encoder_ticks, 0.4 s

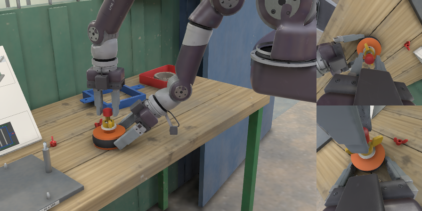R joints -35 59 61 42 0 -33 0, 510 124 821, 64 45 -63, 57 -82 0, 92. L joints -6 51 30 62 -1 36 117, 536 141 902, 1 1 -100, 94 35 1, 37. Torso joints 812. Base. Camera -71 905 1312, 46 -80 -38, -87 -50 -1
1653,2719,2739,2529,2043,1670,2051,92,1979,2634,2392,2750,2040,2459,3382,37,812,0,0,2048

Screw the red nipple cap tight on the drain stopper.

1653,2726,2733,2525,2045,1680,2048,79,1978,2633,2391,2750,2036,2459,3883,37,812,0,0,2048
